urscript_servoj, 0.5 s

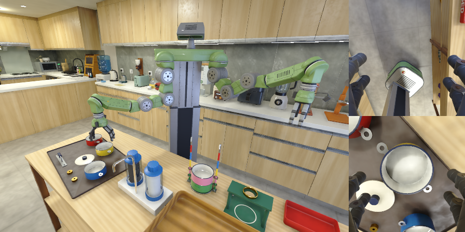R joints 70 -4 76 36 129 137 -25, 240 -629 110, 1 1 -100, 13 99 1, 115, tips 18 -66 147, 18 65 147, -18 65 147, -18 -66 147. L joints 24 52 61 2 115 154 -143, 598 426 335, 0 0 -100, 60 -80 0, 115, tips 19 66 147, 18 -65 147, -18 -65 147, -18 65 147. Torso joints 707. Base. Camera 1241 -318 642, -92 15 -37, 16 99 1
servoj([1.2267, -0.0773, 1.3196, 0.6342, 2.2472, 2.3984, -0.4292]) # right
rq_move(22) # right
set_thumb([0.018, -0.066, 0.147]) # right
set_index([0.018, 0.065, 0.147]) # right
set_middle([-0.018, 0.065, 0.147]) # right
set_ring([-0.018, -0.066, 0.147]) # right
servoj([0.4188, 0.9118, 1.0656, 0.0354, 1.9987, 2.6958, -2.4961]) # left
rq_move(22) # left
set_thumb([0.019, 0.066, 0.147]) # left
set_index([0.018, -0.065, 0.147]) # left
set_middle([-0.018, -0.065, 0.147]) # left
set_ring([-0.018, 0.065, 0.147]) # left
set_torso([0.707])
set_base([0.000, 0.000, 0.0000])

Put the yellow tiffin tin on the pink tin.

servoj([1.2551, -0.1249, 1.3240, 0.6640, 2.2560, 2.3691, -0.4385]) # right
set_index([0.018, 0.066, 0.147]) # right
set_middle([-0.018, 0.066, 0.147]) # right
set_ring([-0.018, 0.065, 0.146]) # left
set_base([0.000, 0.000, 0.0004])
